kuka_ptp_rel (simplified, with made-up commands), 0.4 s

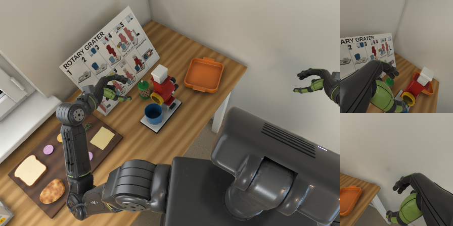R joints 17 61 -14 115 58 -52 68, 511 -271 225, 25 65 -72, 93 -36 0, 51, tips 15 14 124, 24 79 126, 6 80 125, -10 40 66, -21 39 59. L joints -11 39 44 125 78 -75 44, 394 360 277, 33 -74 -58, -91 -41 0, 63, tips 15 -8 125, 23 -86 125, 7 -86 125, -10 -41 66, -21 -39 59. Torso joints 429. Base. Camera -59 96 1003, 45 11 -88, 13 -99 -6

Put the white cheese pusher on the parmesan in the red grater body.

R: PTP_REL {A1 -0.08, A2 0.05, A3 0.05, A4 0.05, A5 0.00, A6 0.04, A7 0.03}
R: GRIP(50.5)
L: PTP_REL {A1 -2.83, A2 -3.44, A3 2.54, A4 1.56, A5 -1.39, A6 0.49, A7 -0.85}
L: GRIP(62.7)
